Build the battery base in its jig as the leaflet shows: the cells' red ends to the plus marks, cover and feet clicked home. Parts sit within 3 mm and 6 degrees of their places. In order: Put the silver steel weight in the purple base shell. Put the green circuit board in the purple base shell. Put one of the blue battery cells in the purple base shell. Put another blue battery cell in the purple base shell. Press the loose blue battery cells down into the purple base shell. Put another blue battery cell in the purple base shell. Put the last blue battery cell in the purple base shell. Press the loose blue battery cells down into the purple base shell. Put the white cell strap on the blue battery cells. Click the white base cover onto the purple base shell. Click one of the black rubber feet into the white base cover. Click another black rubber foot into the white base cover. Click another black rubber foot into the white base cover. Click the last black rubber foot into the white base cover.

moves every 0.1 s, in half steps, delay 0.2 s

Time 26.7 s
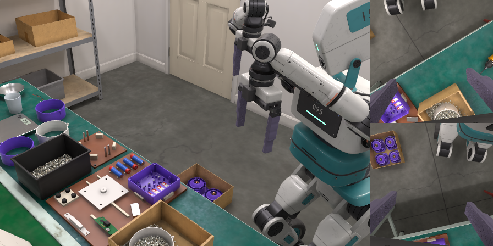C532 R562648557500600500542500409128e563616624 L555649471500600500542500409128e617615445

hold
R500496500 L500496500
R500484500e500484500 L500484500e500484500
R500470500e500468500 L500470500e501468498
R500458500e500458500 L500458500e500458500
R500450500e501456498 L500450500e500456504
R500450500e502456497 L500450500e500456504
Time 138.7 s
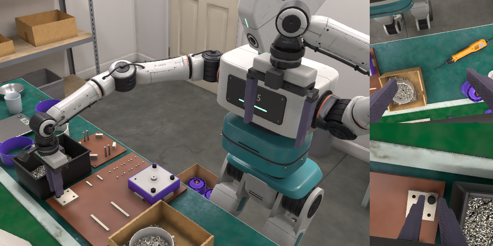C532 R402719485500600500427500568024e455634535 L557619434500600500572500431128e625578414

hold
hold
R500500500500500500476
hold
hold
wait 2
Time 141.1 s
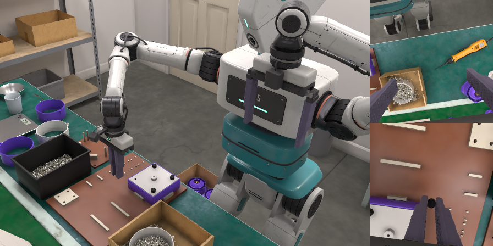C532 R455707497499600500427499568014e455621569 L557619434500600500572500431128e625578414

R528522507
hold
R503502499
hold
hold
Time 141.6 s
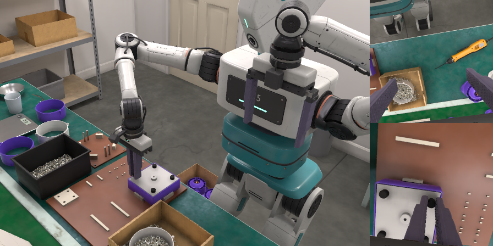C532 R466711499500600500427500568014e455622570 L557619434500600500572500431128e625578414

R498504499
R498508499
R498512499
R498516499
R500514500
R500508500498500499500
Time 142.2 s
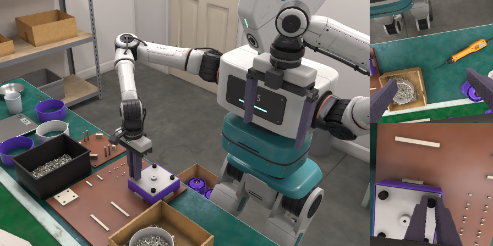C532 R466712499500600500427500568014e455623570 L557619434500600500572500431128e625578414

R500500500
R500494500
hold
R500494500
hold
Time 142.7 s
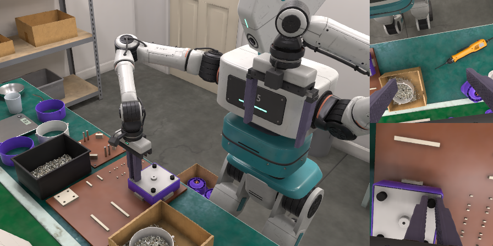C532 R466714499500600500427501568014e455624570 L557619434500600500572500431128e625578414

hold
hold
R500498500
R500500500500500500515
R500502500500500500510
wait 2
R500494500
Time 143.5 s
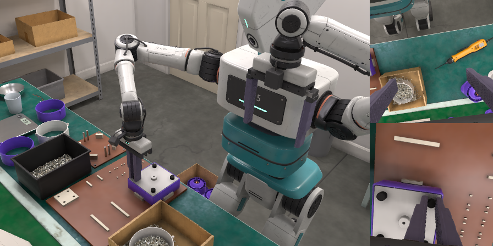C532 R466713499500600500427500568014e455624570 L557619434500600500572500431128e625578414

R500476500
R504452500500500500536e504478505
R517430498
R531418494
R543422492
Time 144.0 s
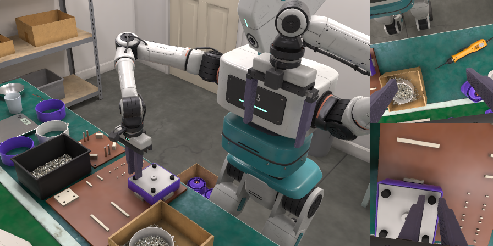C532 R466708499500600499426500568024e456621571 L557619434500600500572500431128e625578414

R550430493
R544446495
R532464495
R515484497
R503496499
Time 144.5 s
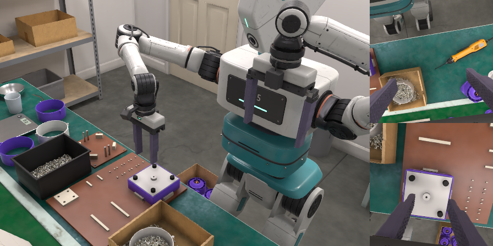C532 R477688497499600499427500568060e457614570 L558619433500600500572500431128e625578414

hold
hold
hold
hold
R500500500
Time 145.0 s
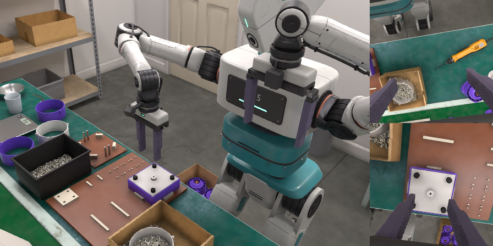C532 R479686497500600500426500568060e457613569 L557619434500600500572500431128e625578414

hold
hold
hold
hold
hold
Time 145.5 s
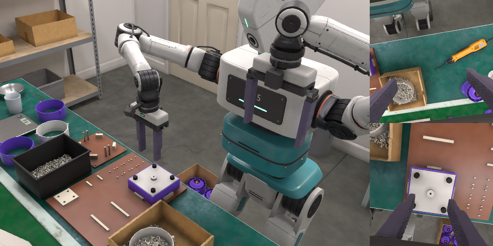C532 R479686497500600500427500568060e457613569 L557619434500600500572500431128e625578414

done
